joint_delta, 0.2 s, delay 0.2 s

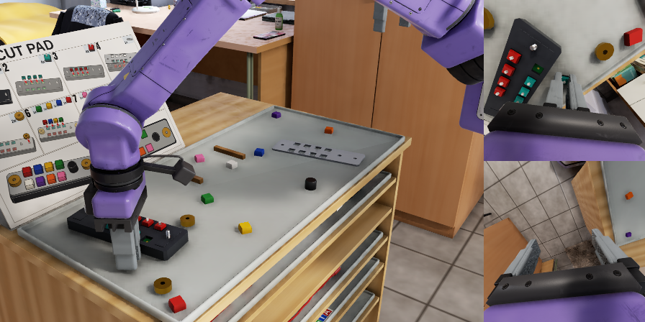R joints 105 42 91 98 60 123 -166, 500 -160 228, 0 0 -100, 0 100 0, 94. L joints 147 47 -45 82 9 -50 3, 319 684 25, 0 0 -100, -74 67 0, 12. Torso joints 681. Base. Camera -256 939 469, 70 -57 -43, -63 -77 -1

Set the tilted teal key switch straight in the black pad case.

R500501500501500500500500 L535473477512508472502488 B500500500
